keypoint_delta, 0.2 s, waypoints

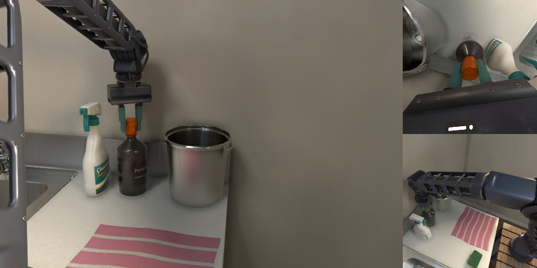R -190 294 885, 0 100 0, -89 0 -45, 32. Camera 497, 1 33 94, 100 -3 0

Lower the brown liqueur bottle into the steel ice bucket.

R500500500472500486528500515
